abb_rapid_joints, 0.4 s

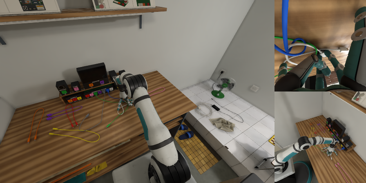R joints 0 58 68 -12 72 150, 660 -46 14, -28 -20 -94, -76 -55 35, 28, tips 0 28 100, 112 -36 129, 15 14 151, -13 13 151, -112 -36 129. Torso joints 631. Base. Camera 19 153 783, 67 -30 -68, -41 -91 0
MoveAbsJ [-0.3,57.5,68.1,-12.0,71.7,150.2], vmax, fine, tool0;
g_MoveTo 28.5;
Set_thumb [0.0,28.2,99.9];
Set_index [111.6,-36.4,129.4];
Set_middle [14.6,13.7,150.6];
Set_ring [-13.5,12.6,150.6];
Set_little [-112.1,-36.4,129.0];
Set_torso [631.1];
Set_base [0.0,0.0,0.0];

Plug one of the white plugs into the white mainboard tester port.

MoveAbsJ [-0.3,55.2,67.6,-11.8,74.0,149.6], vmax, fine, tool0;
g_MoveTo 11.6;
Set_thumb [0.0,28.3,99.4];
Set_index [111.8,-36.4,129.4];
Set_middle [3.6,12.8,147.6];
Set_ring [-1.6,5.7,145.1];
Set_little [-111.3,-36.0,129.6];
Set_base [-0.1,0.0,0.0];
